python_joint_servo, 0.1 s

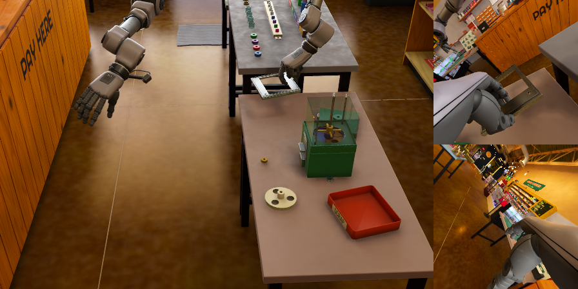R joints 25 6 67 156 37 -161, 684 -274 284, 31 -29 -90, 92 -15 37, 96, tips 15 -12 123, 26 105 124, 5 106 125, -16 106 122, -40 102 103. L joints -52 17 115 54 -47 -80, 77 242 144, 0 0 -100, -46 89 0, 24, tips 14 -28 124, 22 -67 126, 5 -67 126, -12 -43 56, -28 -40 50. Torso joints 672. Base. Camera 1967 384 1179, -79 -18 -58, -22 98 -1
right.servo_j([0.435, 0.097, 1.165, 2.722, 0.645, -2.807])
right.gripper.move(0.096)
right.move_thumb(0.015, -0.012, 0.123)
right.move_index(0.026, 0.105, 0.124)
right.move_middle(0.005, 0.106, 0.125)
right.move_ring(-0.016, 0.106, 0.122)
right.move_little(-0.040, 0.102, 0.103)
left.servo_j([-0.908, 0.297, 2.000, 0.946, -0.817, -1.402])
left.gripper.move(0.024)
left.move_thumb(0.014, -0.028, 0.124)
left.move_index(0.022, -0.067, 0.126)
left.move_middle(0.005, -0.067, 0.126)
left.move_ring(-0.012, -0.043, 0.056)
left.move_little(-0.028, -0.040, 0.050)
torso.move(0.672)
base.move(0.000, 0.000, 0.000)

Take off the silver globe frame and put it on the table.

right.servo_j([0.436, 0.097, 1.164, 2.722, 0.644, -2.807])
left.servo_j([-0.852, 0.236, 1.812, 1.021, -0.756, -1.564])
left.gripper.move(0.009)
left.move_thumb(0.018, -0.061, 0.110)
left.move_index(0.020, -0.046, 0.118)
left.move_middle(0.005, -0.051, 0.119)
left.move_little(-0.027, -0.039, 0.051)
